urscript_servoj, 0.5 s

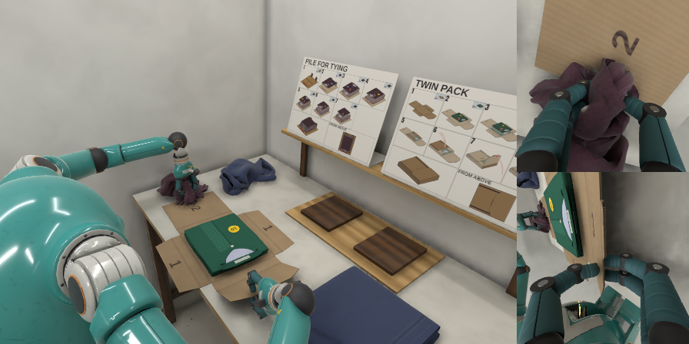R joints 7 68 1 118 -72 60 -61, 371 -249 47, 18 76 -63, -14 -62 -78, 2, tips 0 -13 129, 12 6 133, -12 6 132. L joints 66 59 -37 80 -107 92 -145, 565 323 33, 4 -8 -100, -99 -12 -3, 6, tips 0 16 144, 12 -7 145, -12 -9 146. Torso joints 440. Base. Camera -79 -715 757, 63 62 -47, 70 -72 -1
servoj([0.1168, 1.1846, 0.0109, 2.0647, -1.2638, 1.0419, -1.0717]) # right
rq_move(251) # right
set_thumb([0.000, -0.013, 0.129]) # right
set_index([0.012, 0.006, 0.133]) # right
set_middle([-0.012, 0.006, 0.132]) # right
servoj([1.1471, 1.0229, -0.6478, 1.3969, -1.8614, 1.6134, -2.5310]) # left
rq_move(242) # left
set_thumb([0.000, 0.016, 0.144]) # left
set_index([0.012, -0.007, 0.145]) # left
set_middle([-0.012, -0.009, 0.146]) # left
set_torso([0.440])
set_base([0.000, 0.000, 0.0000])

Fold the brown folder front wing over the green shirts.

servoj([0.0413, 1.2176, 0.1141, 2.0849, -1.2029, 1.0687, -1.0916]) # right
rq_move(205) # right
set_thumb([0.000, -0.022, 0.129]) # right
set_index([0.012, 0.020, 0.131]) # right
set_middle([-0.012, 0.021, 0.131]) # right
servoj([1.1473, 1.0220, -0.6476, 1.3958, -1.8594, 1.6130, -2.5330]) # left
rq_move(255) # left
set_thumb([0.000, -0.009, 0.131]) # left
set_index([0.012, 0.011, 0.136]) # left
set_middle([-0.012, 0.011, 0.136]) # left
